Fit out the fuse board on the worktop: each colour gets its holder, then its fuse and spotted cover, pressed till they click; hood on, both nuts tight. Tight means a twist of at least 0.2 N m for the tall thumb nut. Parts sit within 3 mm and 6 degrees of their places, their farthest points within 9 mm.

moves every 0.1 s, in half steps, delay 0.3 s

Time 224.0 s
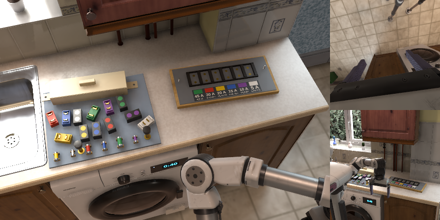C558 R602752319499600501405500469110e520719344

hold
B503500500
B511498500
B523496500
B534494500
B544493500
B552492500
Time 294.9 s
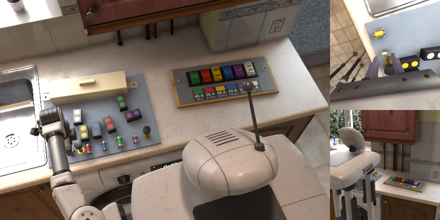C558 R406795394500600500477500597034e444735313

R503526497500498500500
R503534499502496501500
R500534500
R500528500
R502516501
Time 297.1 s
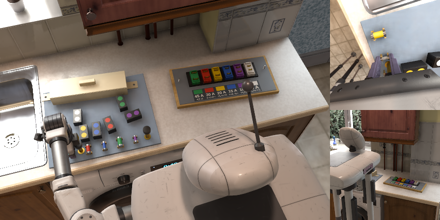C558 R407803394500600500476500597024e443739312

R518416510498502499500
R539426521498506499500
R566452535500518500500e502484513
R586480545500528500500e487518515
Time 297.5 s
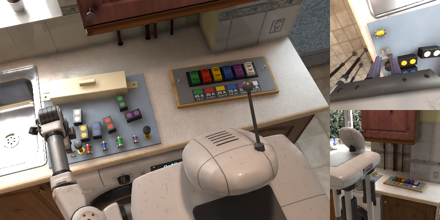C558 R407789394500600501476499597024e445733312

R595496550500534500500e482524523
R597500551500538500500e485510531
R597500551501542498500
R597498551501544498500
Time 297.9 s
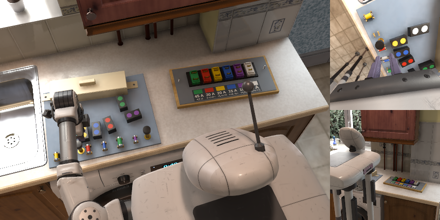C558 R423780403499600500491500600024e445730315

R597500551500546500500
R597500551500550500500
R597500551501554498500
R597500551501554498500
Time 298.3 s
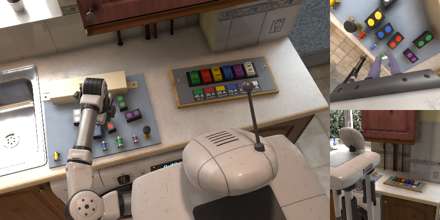C558 R446780415499600500528500596024e441731326

R597500551500556500500
R597500551500558500500
R597500551501560498500
R597500551501560498500e504512596
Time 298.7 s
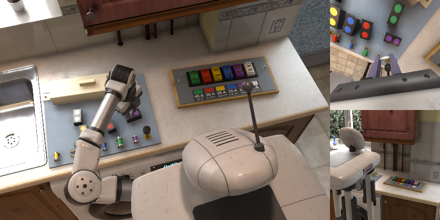C558 R467780427500600500564500577024e439730342

R595500550502560501500
R595502550502562501500
R597500551501562498500
R596500553501562498500
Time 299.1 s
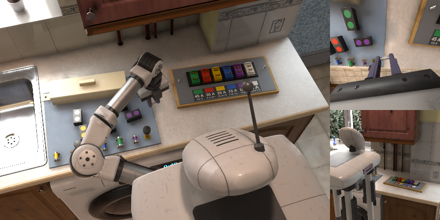C558 R486780437500600500589500546024e440731357

R596500553502562501500
R597500551502562501500
R595500550501560498500
R595502550501558498500
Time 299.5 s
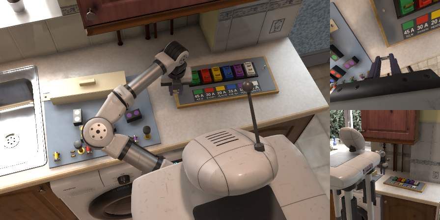C558 R507780449500600500600500500024e446732380

R597500551500558500500
R597500551502558501500e574498575
R596500553503554499500
R594500552503552499500
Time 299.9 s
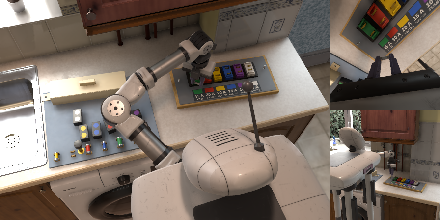C558 R528780460500600499590500456024e458734400

R595500550501550498500
R597500551501548498500
R596502553502546501500
R594502552502542501500
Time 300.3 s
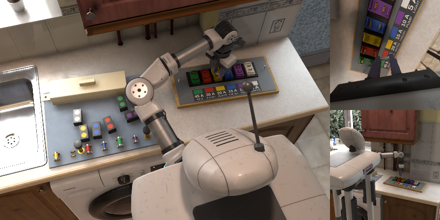C558 R552780473500600499561499420024e480735420

R592508552503536499500
R585518547503532499500
R566532537502526501500
R544544525502520501500
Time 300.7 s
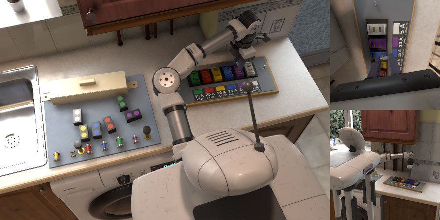C558 R570780483500600499535499406024e497737428

R521542513501510498500
R507532504501504498500
R499516502
R500504500
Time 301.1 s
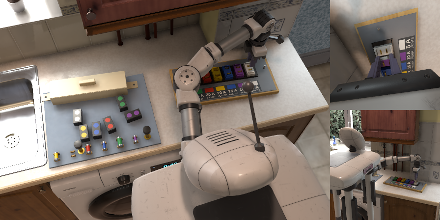C558 R583789490500600500517500402024e514743433

hold
hold
R499510502500498500500
R497518503
R497520501
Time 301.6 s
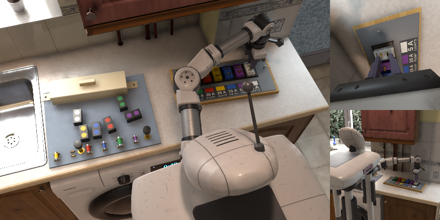C558 R583791490500600500517500401024e514744433

R500518500
hold
R500508500
hold
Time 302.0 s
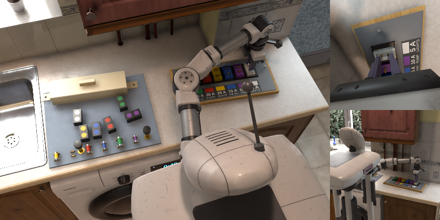C558 R583794491500600500518500402024e513745434

hold
R500512500
R500516500
R500522500
R500528500
R500530500
R500528500
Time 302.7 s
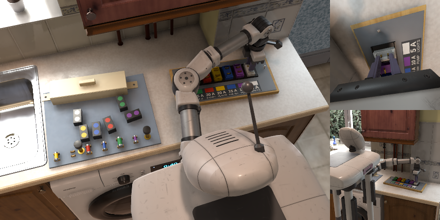C558 R583795491501600501518501402024e513746434

R500530500
hold
hold
R500514500
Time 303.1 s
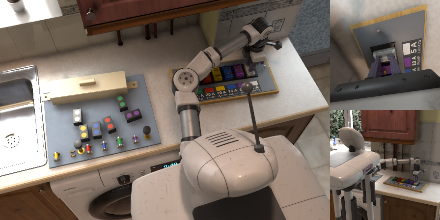C558 R583795491501600501518501402024e513746434

R500500500497500501510
R500498500497500501504
hold
hold
hold
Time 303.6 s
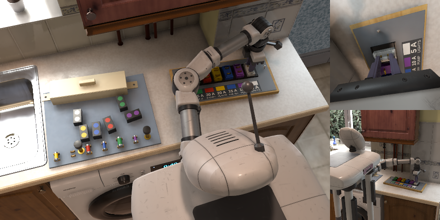C558 R583795491500600500518500402024e514746434

hold
hold
hold
hold
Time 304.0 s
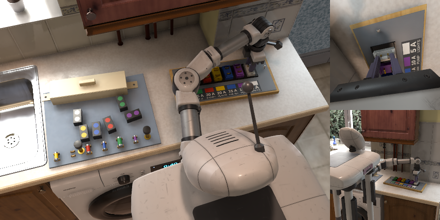C558 R583795491500600500518500402028e514746434

hold
R500484500
R496466499
R479452487
R457452471500500500508
R433468455
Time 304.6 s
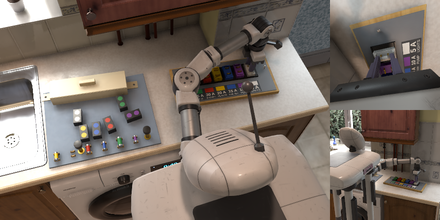C558 R583793491500600500518500402028e514744434

R416488443500498500500
R409498438
R408500436
R408500436498498499500
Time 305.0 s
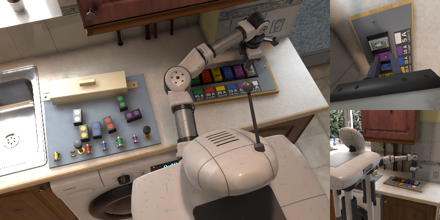C558 R572785483500600500518500402036e497740429

R407500438
R407502438
R408502436499498502500
R408500436
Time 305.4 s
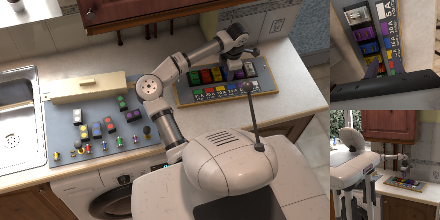C558 R554785471500600501519501402036e480739421

R409498438498498499500
R407500438498498499500
R407502438e430522412
R409500438500498500500
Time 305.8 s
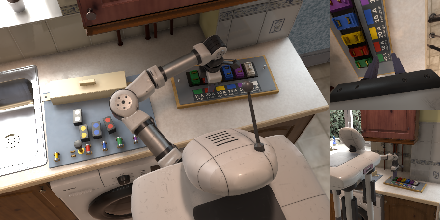C558 R534785457500600501520501402036e461739406

R409500438e447498394
R407500438e456482384
R408500436497498501500e463494384
R409500438
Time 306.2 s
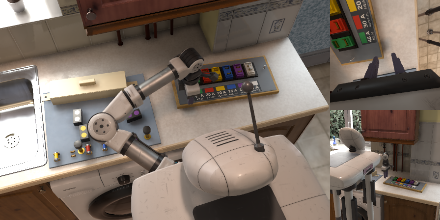C558 R515785443500600501521501402036e446743387

R409500438e478508383
R409500438500498500500e490492377
R411500439e497500381
R410500441e506498386
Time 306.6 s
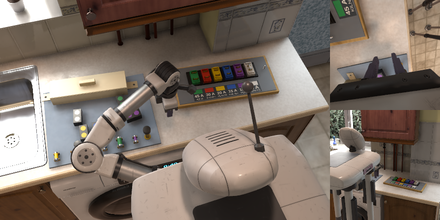C558 R494785429500600500522500403036e437743362

R417506445e514492395
R440524459e511504428
R466544476
R486546491
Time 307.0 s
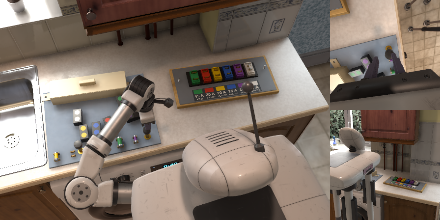C558 R475785415501600500523500403036e436742335

R494534498
R498516499
hold
R502500501
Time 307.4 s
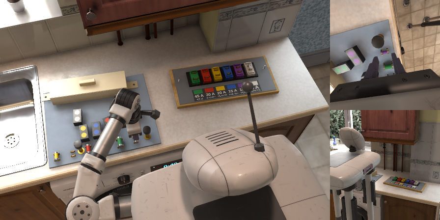C558 R466793409501600500523500403036e437746324

hold
hold
hold
R497512501502498501500
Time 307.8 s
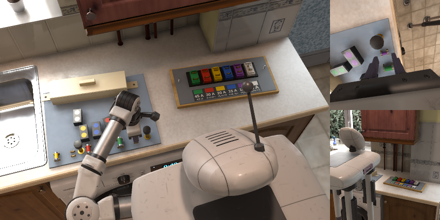C558 R466794409500600500523500403036e437747324

R495526503
R495536503500498500500
R497536501
R500528500
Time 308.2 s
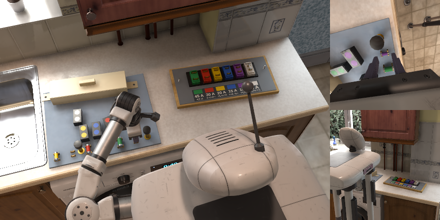C558 R465797409500600500524500403036e437748324

R500518500
R500510500
hold
hold
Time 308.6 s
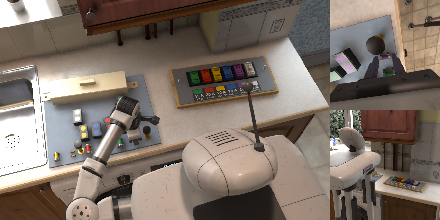C558 R465803409500600500525500403036e437751324

R500498500500500500487
hold
hold
hold
hold
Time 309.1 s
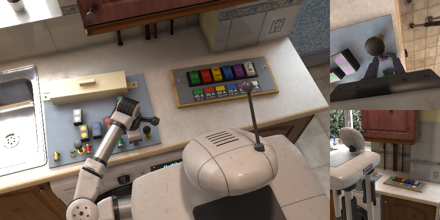C558 R465804409500600500525500403036e437751324

hold
R500500500500500500495
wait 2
R500484500
R500464500
R500440500
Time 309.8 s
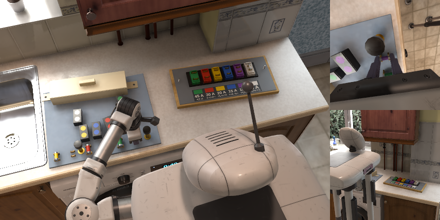C558 R465804409500600500525500403027e437751324

R505422504
R525428519
R549448535
R570474551500502500500
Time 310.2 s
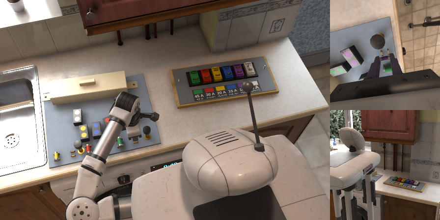C558 R465794409500600500525500403027e437747324

R581492561
R588500565500502500500
R588500565
R589500563
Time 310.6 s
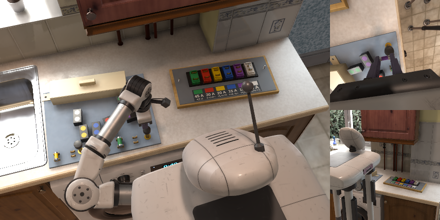C558 R479784420500600500524500403027e437737341

R587500563501502498500
R587500563
R588500565500502500500e537500611
R588500565e539518612
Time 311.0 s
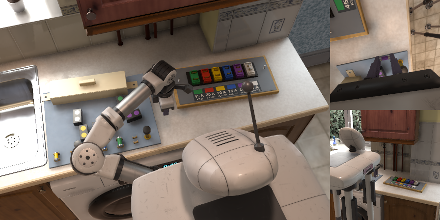C558 R498784434500600500523500403027e441731365

R588502565500502500500e548512604
R587500563
R587500563502502501500
R588500565
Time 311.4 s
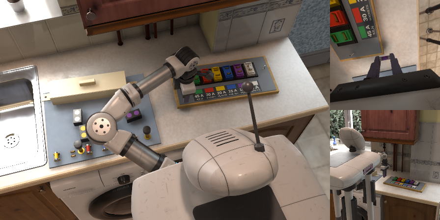C558 R518784449499600499522500402027e451732389

R588500565501502498500
R586500564501502498500
R586502564
R586502564502502501500
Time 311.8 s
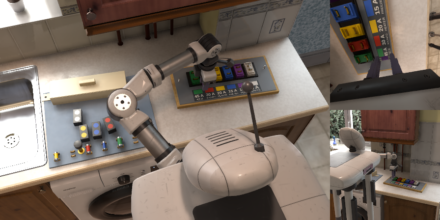C558 R537784463499600500520500402027e466731408

R586500564
R584500564
R581502561
R566510549
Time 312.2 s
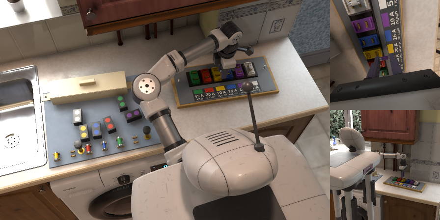C558 R553784475499600500519500402027e480732419

R547518537501502498500
R523526520
R506526506
R500516500502500501500
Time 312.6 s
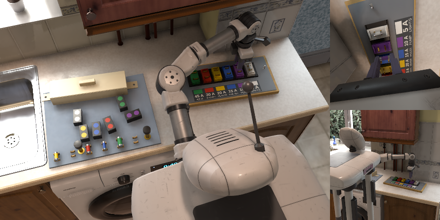C558 R571786488500600500519500402027e503736429

hold
hold
hold
R497510501
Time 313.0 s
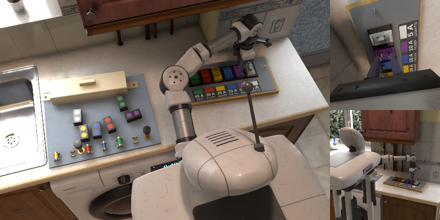C558 R571790488500600501518501402027e503737430

R498522499
R498524499
R500518500
R500510500
hold
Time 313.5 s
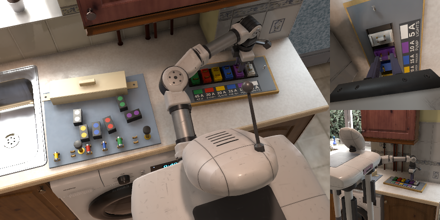C558 R571793489499600501519501402027e503739430

hold
R500512500
R500518500
R500522500
R500528500
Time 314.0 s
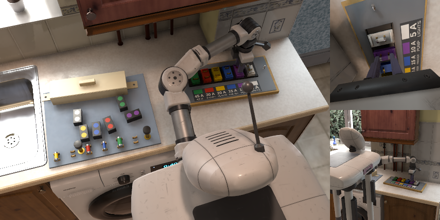C558 R571794489500600501518501402027e502739430

R500532500
R500536500
hold
R500534500
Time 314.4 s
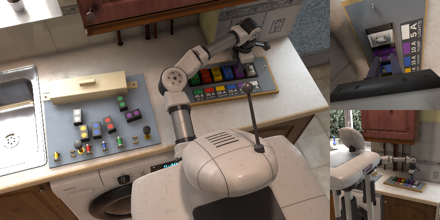C558 R571794489500600501519501402027e502740430

R500514500
R500502500
R500498500
hold
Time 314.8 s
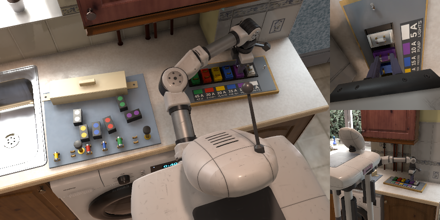C558 R571795488499600501519501402027e503740431

hold
hold
R500498500500500500510
R500498500500500500504
